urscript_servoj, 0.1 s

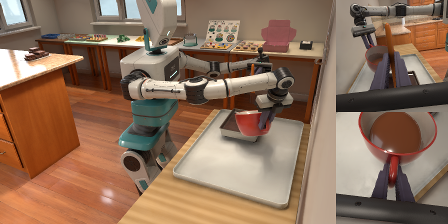R joints 96 16 -90 38 -66 98 -95, 588 -128 181, -19 32 -93, 86 51 0, 14. L joints 54 42 -27 58 -42 102 -77, 510 220 274, -15 -99 -4, -99 15 0, 12. Torso joints 371. Base. Camera 596 -1194 762, -34 83 -44, 94 35 -7
servoj([1.6820, 0.2762, -1.5652, 0.6672, -1.1547, 1.7177, -1.6617]) # right
rq_move(227) # right
servoj([0.9429, 0.7271, -0.4750, 1.0103, -0.7308, 1.7865, -1.3451]) # left
rq_move(232) # left
set_torso([0.371])
set_base([0.000, 0.000, 0.0000])

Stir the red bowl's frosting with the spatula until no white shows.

servoj([1.6808, 0.2418, -1.5583, 0.5879, -1.1442, 1.7519, -1.7222]) # right
rq_move(255) # right
servoj([0.9392, 0.7294, -0.4733, 1.0153, -0.7287, 1.7851, -1.3448]) # left
rq_move(255) # left
set_base([0.000, 0.000, -0.0002])
